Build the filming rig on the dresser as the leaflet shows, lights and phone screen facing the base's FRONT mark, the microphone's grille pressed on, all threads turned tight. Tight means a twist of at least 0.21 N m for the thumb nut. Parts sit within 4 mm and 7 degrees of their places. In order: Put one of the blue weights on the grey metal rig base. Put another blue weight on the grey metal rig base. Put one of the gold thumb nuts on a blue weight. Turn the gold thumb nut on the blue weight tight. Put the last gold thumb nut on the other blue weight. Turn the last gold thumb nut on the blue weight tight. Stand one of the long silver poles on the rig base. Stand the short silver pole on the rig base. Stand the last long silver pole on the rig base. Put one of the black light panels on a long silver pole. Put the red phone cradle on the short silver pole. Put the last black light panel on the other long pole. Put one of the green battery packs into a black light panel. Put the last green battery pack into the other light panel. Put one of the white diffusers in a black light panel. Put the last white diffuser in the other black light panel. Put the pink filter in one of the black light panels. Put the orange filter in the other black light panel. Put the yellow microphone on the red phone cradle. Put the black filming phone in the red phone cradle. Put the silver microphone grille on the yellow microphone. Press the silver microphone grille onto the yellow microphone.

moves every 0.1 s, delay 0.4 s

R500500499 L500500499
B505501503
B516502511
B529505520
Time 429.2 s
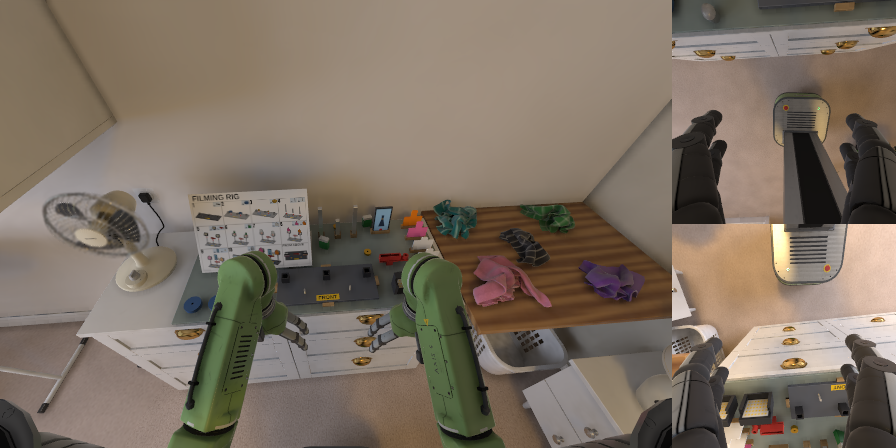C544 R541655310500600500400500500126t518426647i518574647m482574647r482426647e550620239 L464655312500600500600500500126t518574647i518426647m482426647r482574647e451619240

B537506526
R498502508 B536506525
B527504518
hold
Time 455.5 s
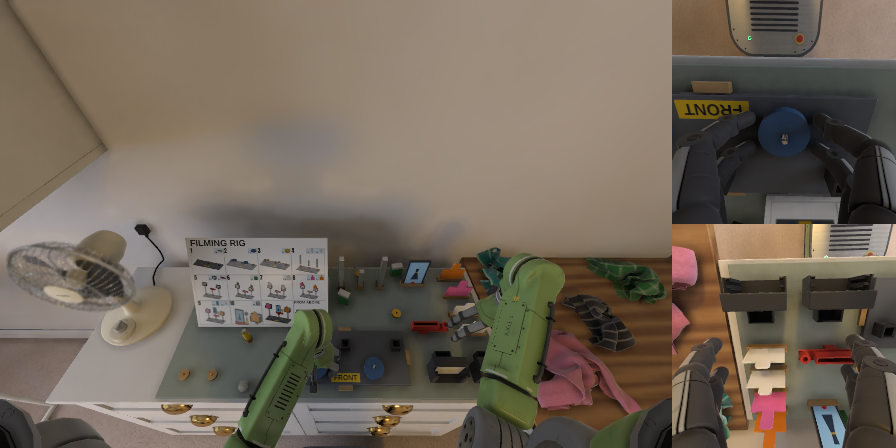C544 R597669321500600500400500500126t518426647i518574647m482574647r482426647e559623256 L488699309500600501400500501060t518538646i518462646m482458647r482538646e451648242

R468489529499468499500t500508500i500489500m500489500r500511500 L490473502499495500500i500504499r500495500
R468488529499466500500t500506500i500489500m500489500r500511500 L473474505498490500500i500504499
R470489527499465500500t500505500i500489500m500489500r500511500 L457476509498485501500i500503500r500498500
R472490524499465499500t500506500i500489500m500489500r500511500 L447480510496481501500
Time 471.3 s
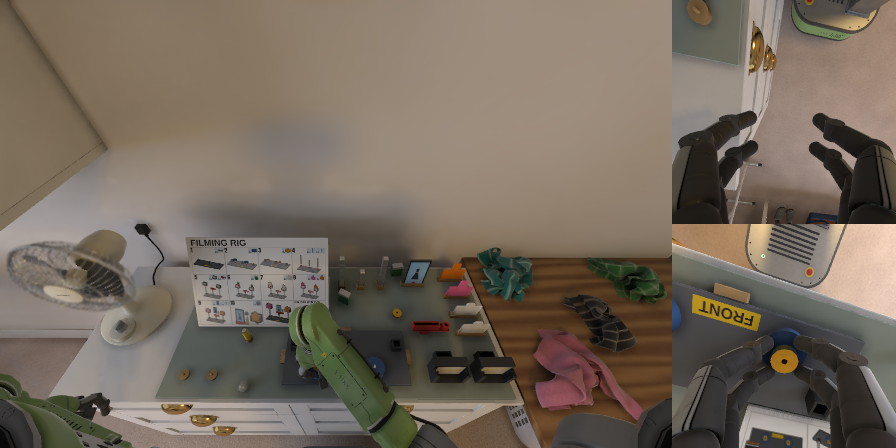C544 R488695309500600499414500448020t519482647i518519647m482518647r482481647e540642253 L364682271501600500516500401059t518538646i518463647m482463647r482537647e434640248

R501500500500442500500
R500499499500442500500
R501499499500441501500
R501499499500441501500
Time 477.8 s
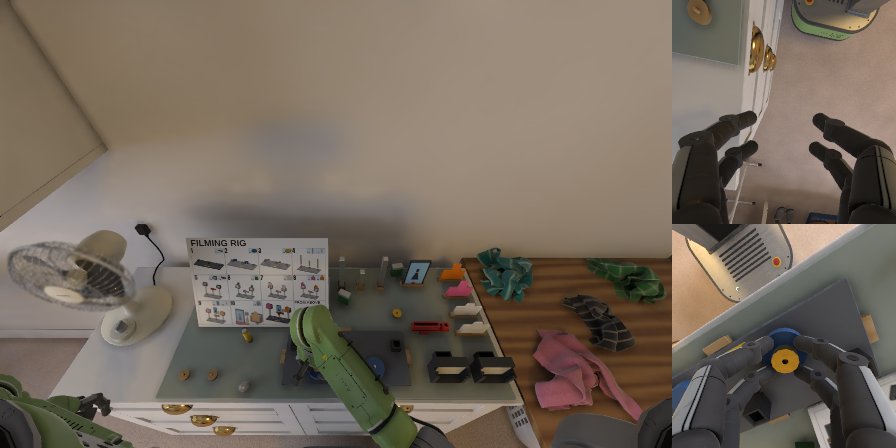C544 R489695309500600500404500529020t518482646i518518647m482519646r482482647e540644253 L364682271501600500516500401059t518538646i518463647m482463647r482537647e434640248

R501499499500444500500
R501499499500444500500
R501500499501444500500
R501500500501444500500
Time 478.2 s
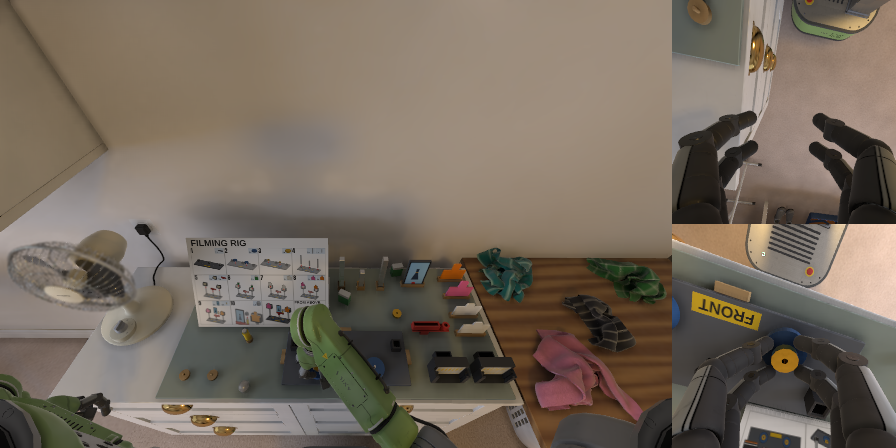C544 R489695309500600500421500439020t518482646i518518647m482519646r482482647e540642252 L364682271501600500516500401059t518538646i518463647m482463647r482537647e434640248

R501499499500444500500
R501499499500445500500
R501500499500445500500
R501500499500444500500
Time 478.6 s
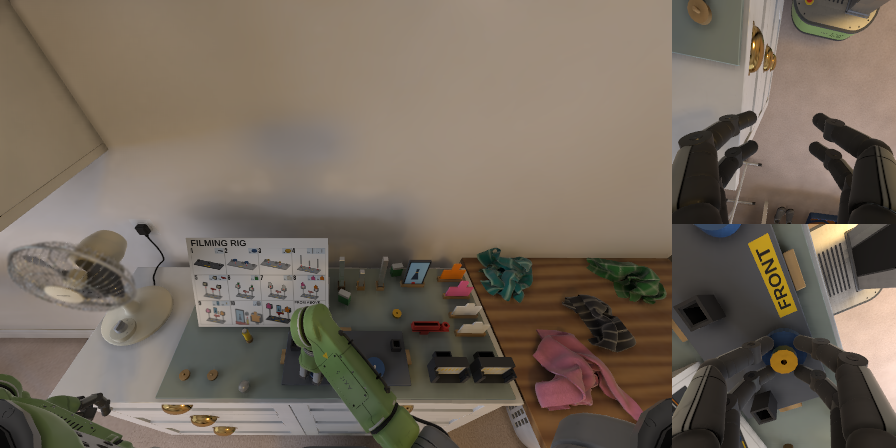C544 R489695309500600500483500401020t518482646i518518647m482519646r482482647e541640252 L364682271501600500516500401059t518538646i518463647m482463647r482537647e434640248

R500499499501444500500
R501499499501444500500
R501499499500444500500
R501500500500444500500
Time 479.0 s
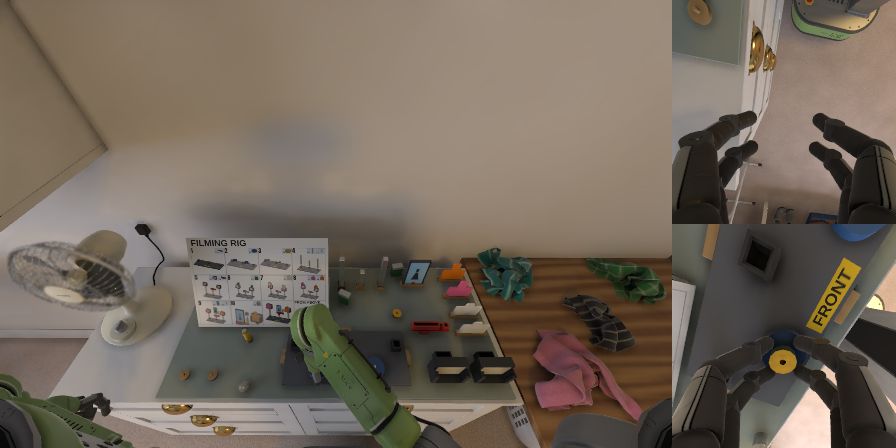C544 R489695309500600500562500422020t518482646i518518647m482519646r482482647e541638252 L364682271501600500516500401059t518538646i518463647m482463647r482537647e434640248

R501500499500444500500
R501499499500445500500
R501499499500445500500
R501500499500444500500t500504500i500495500m500495500r500505500
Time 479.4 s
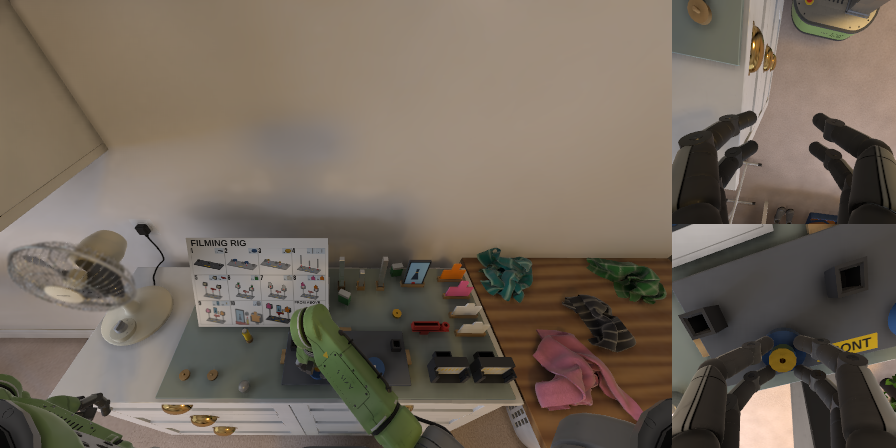C544 R489695309500600500600500505020t518482646i518518647m482519646r482482647e541636252 L364682271501600500516500401059t518538646i518463647m482463647r482537647e434640248

R501499500500444500500
R501499499500457500500t500504500i500495500m500495500r500505500
R501500499500480500500t500504500i500495500m500495500r500505500
Rt500504500i500496500m500495500
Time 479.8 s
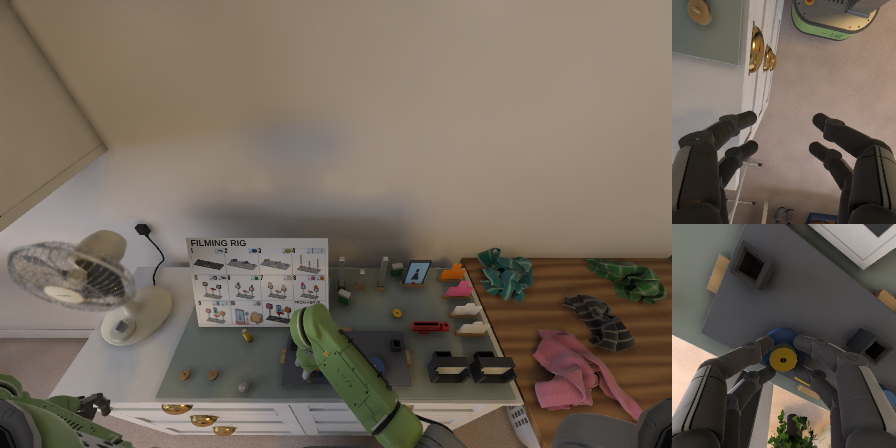C544 R489695309500600500562500578019t518483646i518517647m482518647r482483647e541633252 L364682271501600500516500401059t518538646i518463647m482463647r482537647e434640248

Rt500503499i500494498m500495498r500505498
R501499499500500500500t500508496i500487493m500489494r500512494
Ri500487493m500489494
Rt500510496i500485493m500490496r500511495
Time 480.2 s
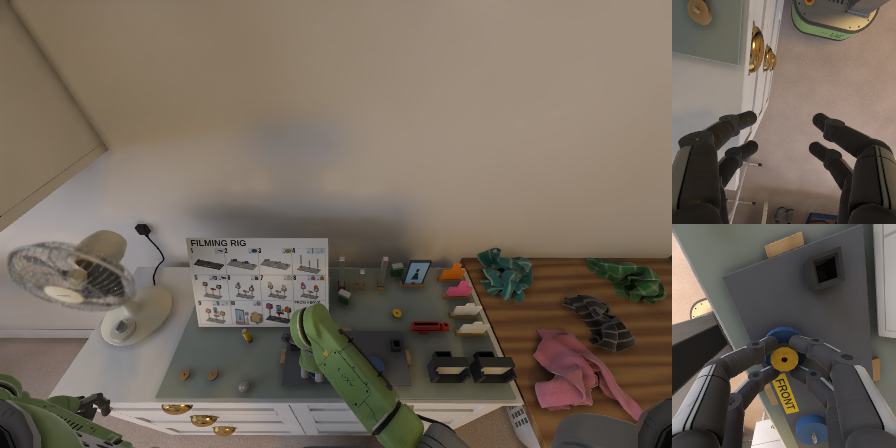C544 R489695309500600500528500596009t518487647i518512647m482511647r482489647e541632252 L364682271501600500516500401059t518538646i518463647m482463647r482537647e434640248

R501499500501512501500t500513494i500480490m500485493r500517492
R501499499501535501500m500485492r500517491
R501498499500550500500t500515493i500478489m500483491r500519490
R501498499500555500500t499513494i500477488m500480490r500521489
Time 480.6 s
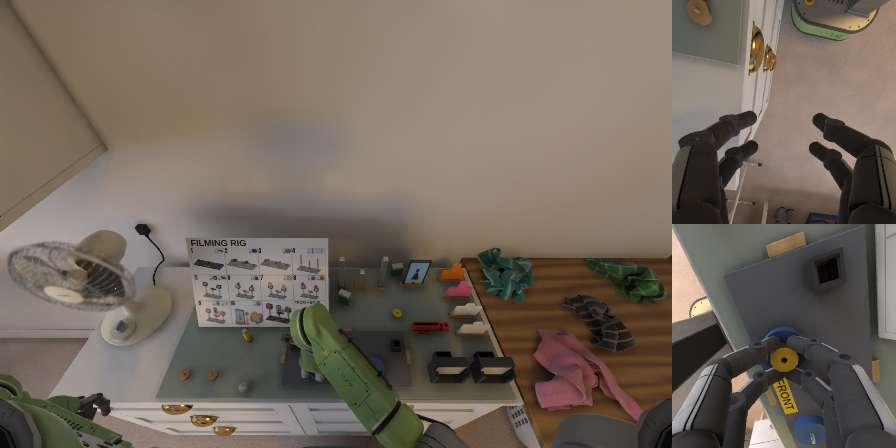C544 R489695309501600500528500596006t518489646i518511646m482506644r482493644e541632252 L364682271501600500516500401059t518538646i518463647m482463647r482537647e434640247

R501498499500556500500t499514493i500477487m500479489r500522488
R501498498500556501500
R501498499501556501500t499510495i500481490m500482491r500519490
R501498499501555500500t499508496i500484492m500485493r500517492
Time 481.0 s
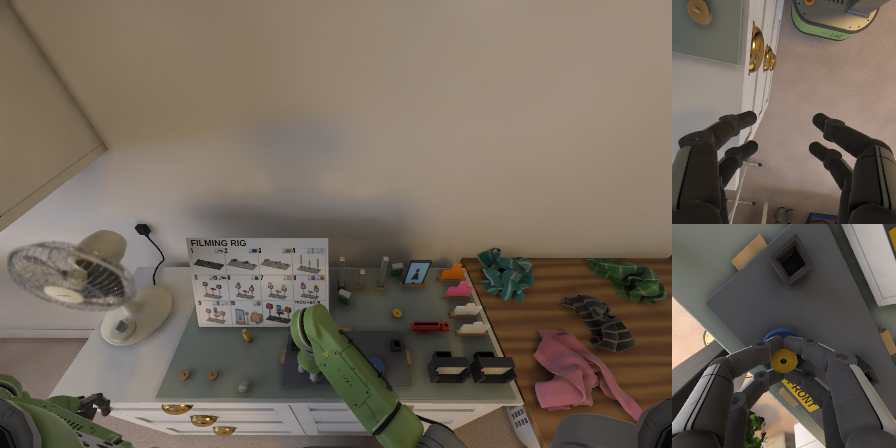C544 R489695309500600500573500568000t519494644i518506644m482506644r482495644e541634252 L364682271501600500516500401059t518538646i518463647m482463647r482537647e434640247

R500498499500555500500t499506497i500487493m500487494r500514493
R501498499500556500500t499506498i500489495m500489496r500512495
R501498500500556500500t499504499i500491496m500491497r500510496
R501499500501555500500t499504498i500493496m500493497r500508496
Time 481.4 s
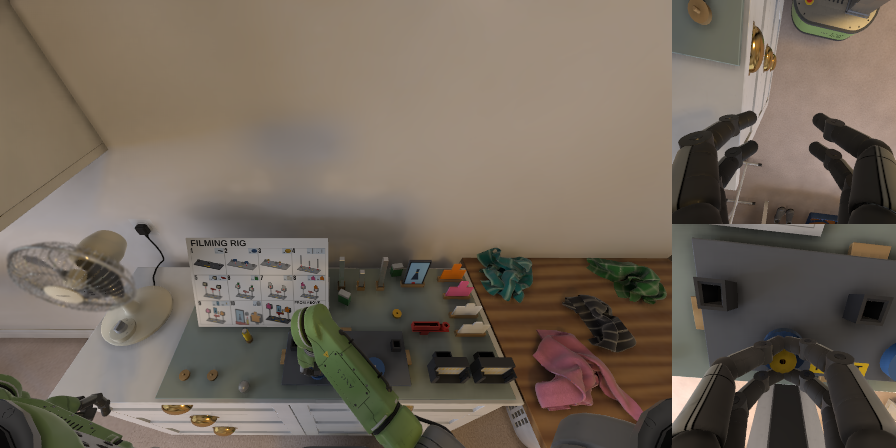C544 R489695309500600500599500490000t519495644i518505645m482505644r482494645e541637252 L364682271501600500516500401059t518538646i518463647m482463647r482537647e434640247

R501499500501556500500t499502499i500495497m500495498r500506498
R502499500500556500500t499501500i500497498m500497499r500504499
R502499500500555500500t499500500i500498499m500498499r500502499
R502499500500555500500t499500500i500499499m500499500r500501499
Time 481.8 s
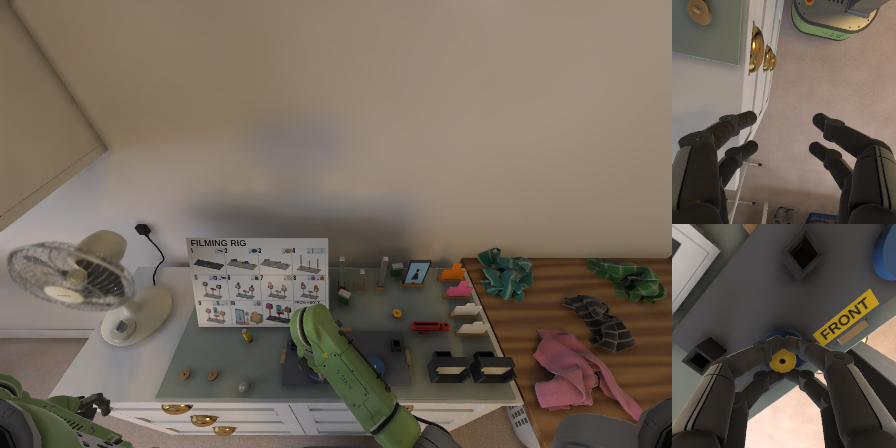C544 R489695309500600500559500419000t519494645i518506646m482506645r482494645e541640252 L364682271501600500516500401059t518538646i518463647m482463647r482537647e434640248

R502499499500555500500t499499501m500499500
R502499499500556500500i500499500m500500501r500499500
R502499499500556500500
R502500499500556500500t499499500i500499500m500501500
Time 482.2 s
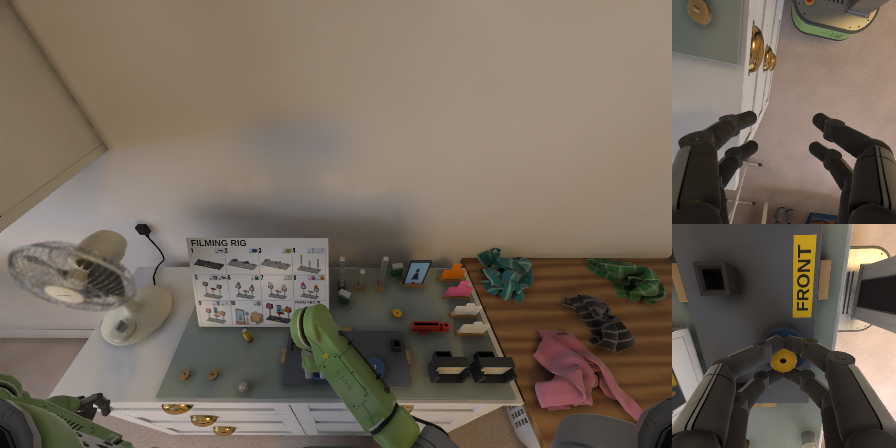C544 R489695309500600500479500402000t519493645i518507646m482506645r482494646e541642252 L364682271501600500516500401059t518538646i518463647m482463647r482537647e434640248

R502500499500555500500i500500499
R502500499500555500500
R502500499500555500500
R502500499500556500500r500499501
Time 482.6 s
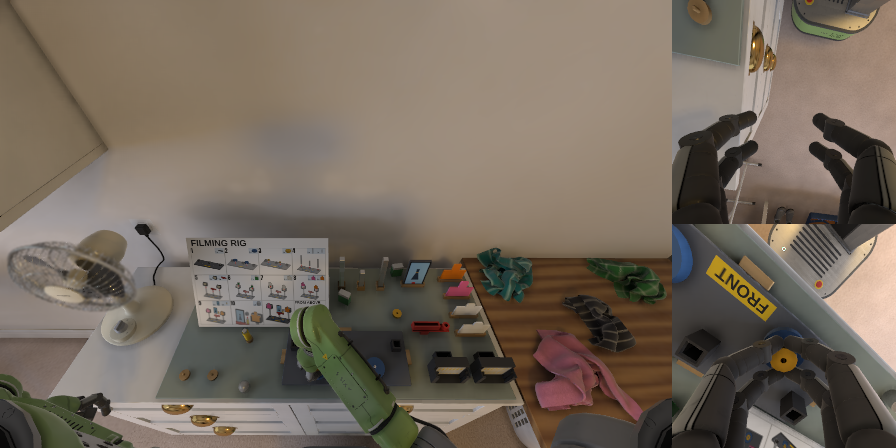C544 R489695309500600501413500450000t519493646i518508646m482508646r482493646e540644252 L364682271501600500516500401059t518538646i518463647m482463647r482537647e434640247

R501499499500556501500i500499500
R501499499500555501500m500498500
R501500499500555501500t500499500m500499500
R502500499500555500500t500495500i500504500m500503500r500495500
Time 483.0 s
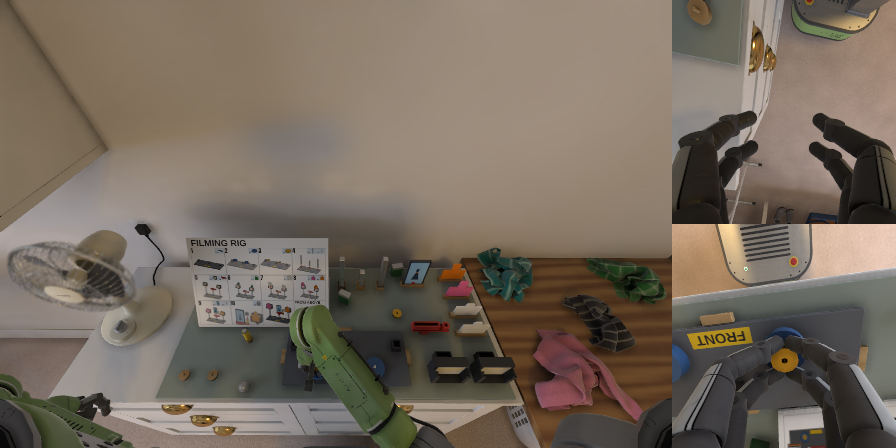C544 R489695309500600501405500531000t519492646i518509646m482509646r482493645e540645253 L364682271501600500516500401059t518538646i518463647m482463647r482537647e434640248

R502500499500543500500t500492501i500508501m500508501r500491501
R501500499500521500500t500491501i500509501m500509501r500490501
Ri500509500m500508500r500492500
Ri500506500m500504500r500496500
